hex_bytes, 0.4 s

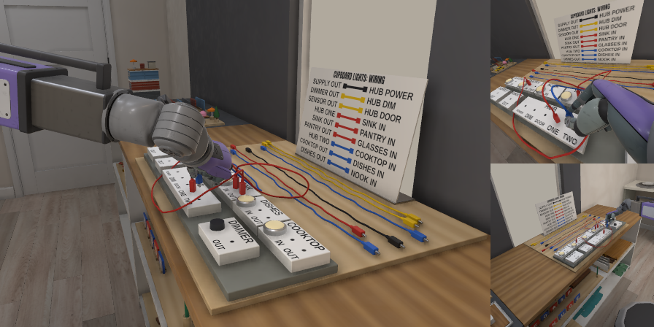R -100 257 765, -43 67 60, 84 7 53, 0, tips 12 39 122, 16 60 122, 7 33 71, -8 28 64, -17 31 56. Base. Camera 1212, 0 30 95, 100 1 0

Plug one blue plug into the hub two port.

79B80C85C8037FA803FFF7FC7A882C7ED865825800800800800800800800800800800800800
